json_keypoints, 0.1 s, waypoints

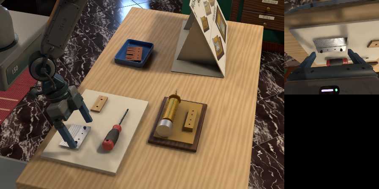R 415 -162 42, 45 0 -89, 1 100 0, 108. Base. Camera 824 -1094 898, -20 79 -58, 96 27 4
{"arm": {"points": [361.8, -162.0, 148.9, 414.9, -226.3, 41.4, 416.0, -98.1, 41.7]}, "base": [0.0, 0.0, 0.000]}

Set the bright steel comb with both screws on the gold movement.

{"arm": {"points": [361.0, -161.9, 137.5, 415.0, -227.1, 30.6, 415.2, -97.8, 30.0]}, "base": [0.1, 0.0, -0.001]}
